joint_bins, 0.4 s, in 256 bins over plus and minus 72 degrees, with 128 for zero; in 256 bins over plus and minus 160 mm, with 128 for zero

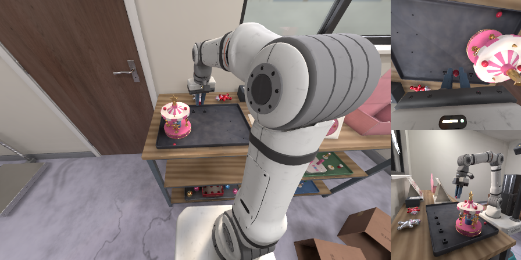R joints -12 8 97 0 65 1, 547 106 166, 17 3 -98, -21 98 0, 15. Torso joints 334. Base. Camera 5 147 518, 71 -3 -71, -4 -100 0

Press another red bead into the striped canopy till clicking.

107 120 133 125 130 141 0 128 128 128 128
